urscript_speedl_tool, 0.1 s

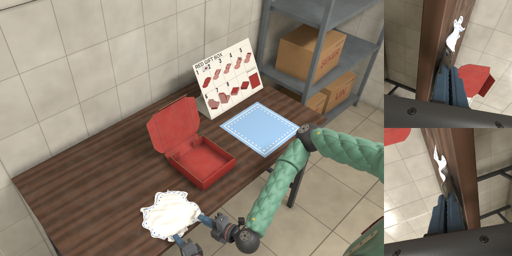R 32 1190 774, -77 23 59, 15 97 -17, 2. L -62 1190 688, -52 23 82, -16 -97 17, 2. Base. Camera 1214, 0 68 74, 100 0 0

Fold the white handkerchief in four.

speedl(in_tool([-0.002, -0.045, 0.029, -0.43, 0.00, 0.08]), a=5) # right
rq_move(244) # right
speedl(in_tool([0.011, 0.041, 0.019, 0.48, -0.01, -0.14]), a=5) # left
rq_move(245) # left
set_base([0.000, 0.000, 0.00])
